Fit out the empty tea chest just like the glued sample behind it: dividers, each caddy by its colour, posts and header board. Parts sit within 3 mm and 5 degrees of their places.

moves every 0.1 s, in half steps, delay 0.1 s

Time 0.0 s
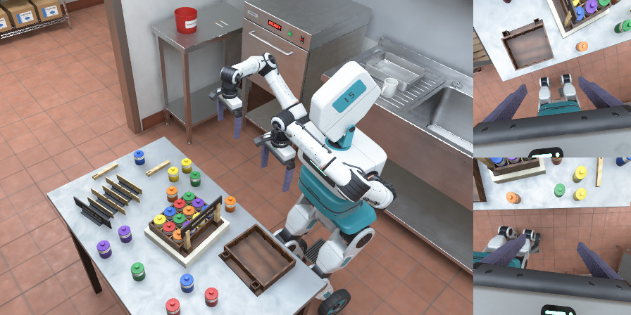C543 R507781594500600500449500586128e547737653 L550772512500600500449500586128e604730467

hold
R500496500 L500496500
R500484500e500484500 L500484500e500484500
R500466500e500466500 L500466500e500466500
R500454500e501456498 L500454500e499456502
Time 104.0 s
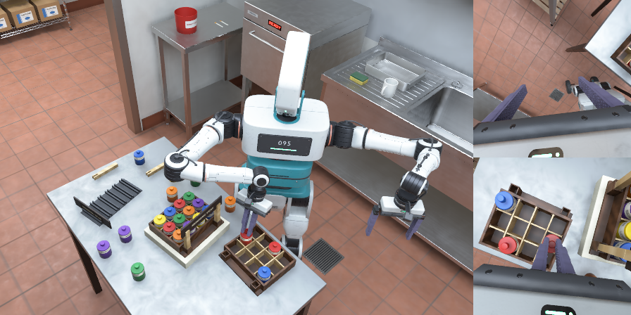C543 R526827490485597479417500556017e461755507 L648790463500600500401500510128e688744523

R500512500
R500522500
R500524500
R500520500500500500515
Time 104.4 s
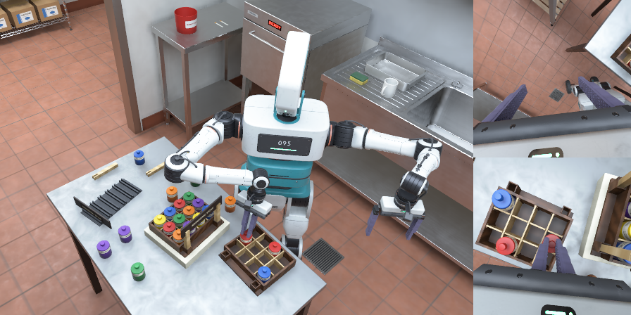C543 R526830490485597479418500557017e461756507 L648790463500600500401500510128e688744523

hold
hold
hold
hold
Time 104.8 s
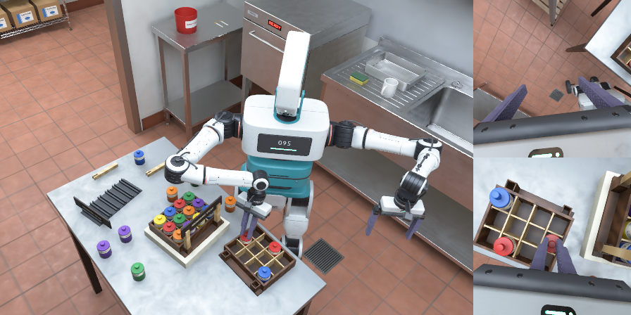C543 R526832490485597479418500557030e461757507 L648790463500600500401500510128e688744523

hold
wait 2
R500486500
R500470500500500500510
R500452500
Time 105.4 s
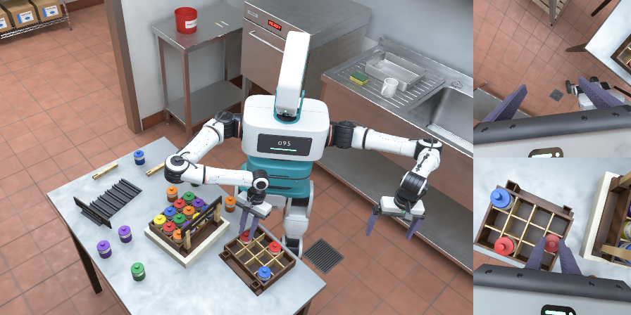C543 R526830490485597479418500557032e461757507 L648790463500600500401500510128e688744523

R498444496
R487456484500502500500
R475474469503504499500
R461488450504506498500
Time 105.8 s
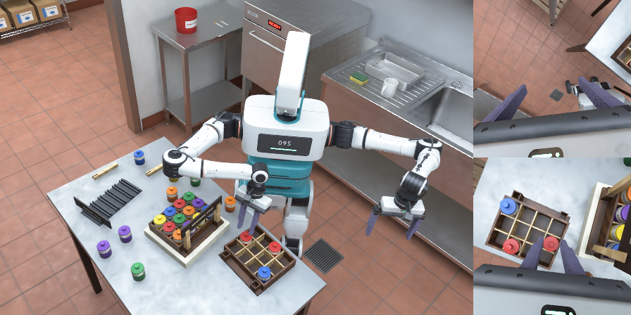C543 R524820487485597479418500557042e460752508 L648790463500600500401500510128e688744523

R450498435504508498500
R440502421505510496500
R432502411505512496500e474498521
R426502409503512495500e483500515
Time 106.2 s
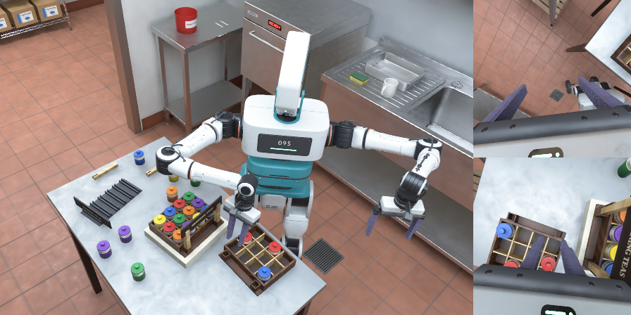C543 R513819472487598484422500563042e453752513 L648790463500600500401500510128e688744523

R423500410502512497500
R417502420503512495500
R409502427503512495500
R399502442503512495500
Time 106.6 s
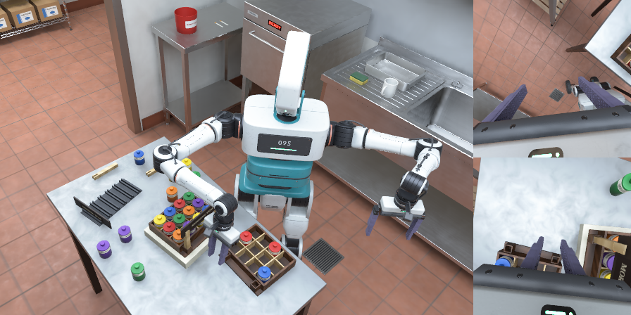C543 R495820454490599489428500569042e450753515 L648790463500600500401500510128e688744523

R392502456505514496500
R388502473505514496500
R385502488503514495500
R383502505503512495500
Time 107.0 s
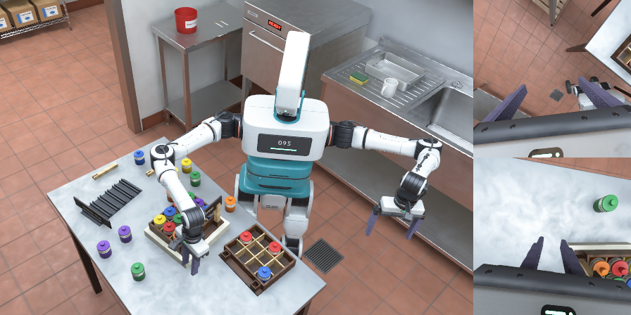C543 R471820446493600494435500576042e448755518 L648790463500600500401500510128e688744523

R382502517503512495500
R385500524502512497500
R388500526502512497500
R394502525503512495500
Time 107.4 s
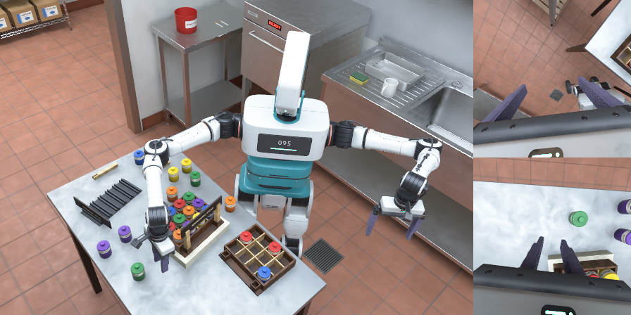C543 R446820450497600497443500582042e441756525 L648790463500600500401500510128e688744523

R402504523503510495500
R426518517503506499500
R451530512502506501500
R474534506
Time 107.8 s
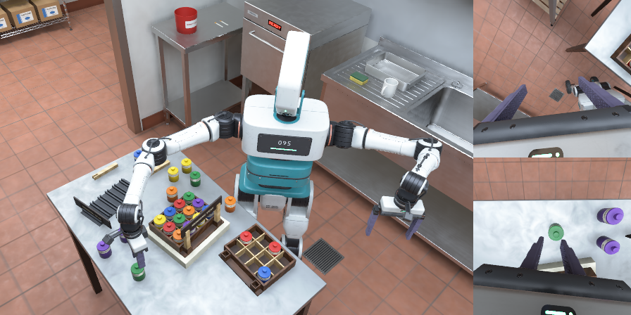C543 R427823454500600500448500585042e439757529 L648790463500600500401500510128e688744523

R489530502
R497518501500500500500
R500506500
hold
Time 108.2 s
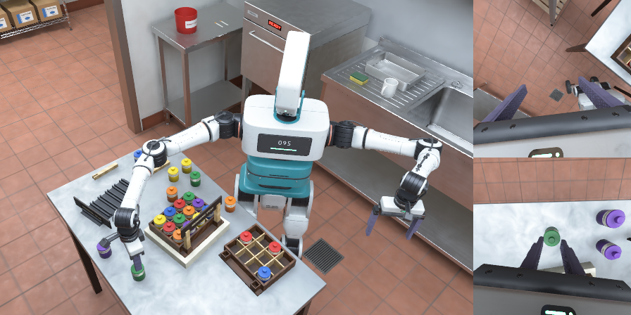C543 R425828455500600500449500586042e438759529 L648790463500600500401500510128e688744523

hold
R501512498
R501524498
R501528498
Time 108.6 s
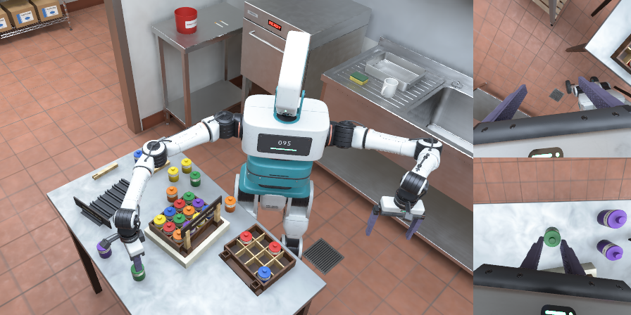C543 R425830455500600500449500586042e439760529 L648790463500600500401500510128e688744523

R500526500500500500460
R500516500500500500460
R500504500500500500460
R500500500500500500473
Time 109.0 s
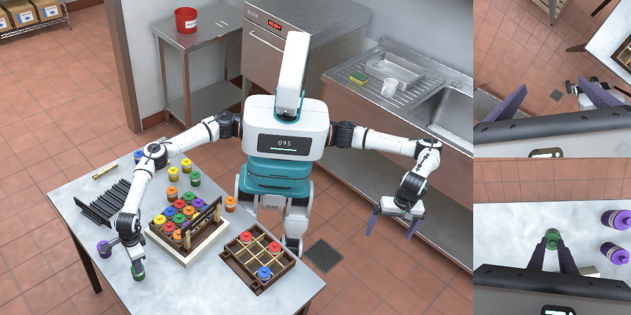C543 R425834454500600500449500586018e439762528 L648790463500600500401500510128e688744523

hold
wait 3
R500484500
R502466501
R516450501e496474507 Le500500500
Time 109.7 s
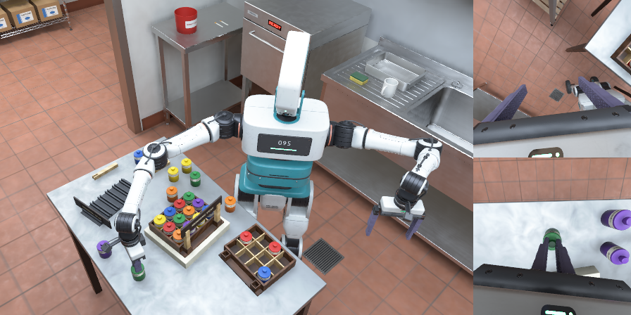C543 R425833454500600500449500586017e439761528 L648790463500600500401500510128e688744523

R537448503
R566460506
R594476511500502500500
R612486513
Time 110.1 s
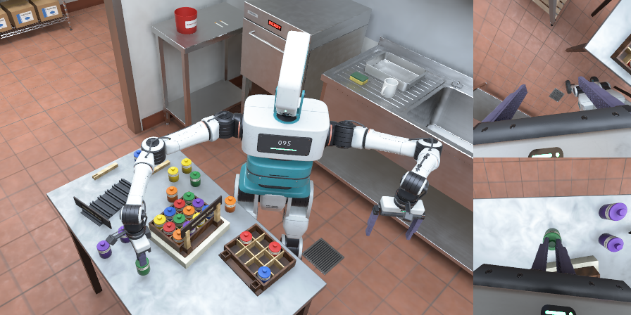C543 R433823455500600500449500586017e437757530 L648790463500600500401500510128e688744523

R622488512501502498500
R626488513
R628486511501502498500
R626486513501504498500e521486473
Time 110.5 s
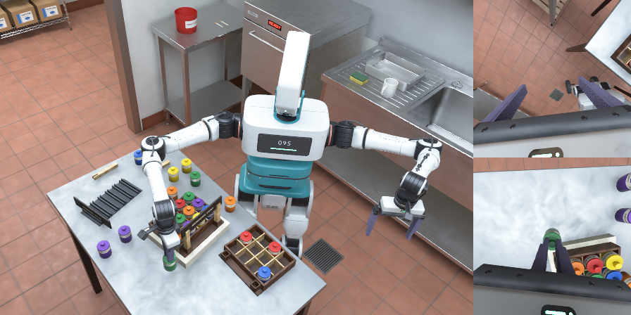C543 R459821458499600500450500587017e438756530 L648790463500600500401500510128e688744523

R626488513
R626488513499502497500
R626488513499502497500
R626488513501502498500
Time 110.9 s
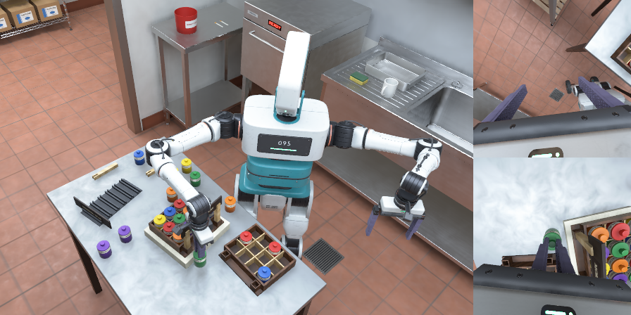C543 R486818461499600500452500588017e444754522 L648790463500600500401500510128e688744523

R626488513501502498500
R626488513500502500500
R625488512500504500500e574484448
R625486512
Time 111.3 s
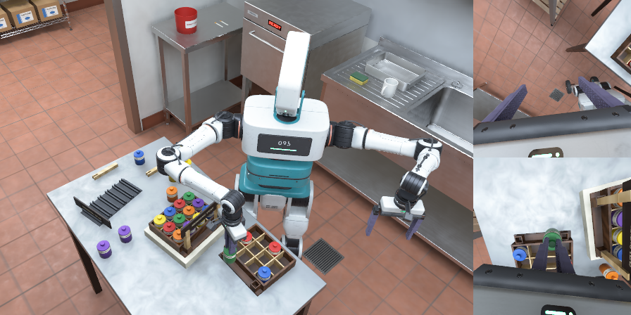C543 R514815463499600500454500589017e456752511 L648790463500600500401500510128e688744523

R625486515499502497500
R624488514
R622490512498502499500
R610492512
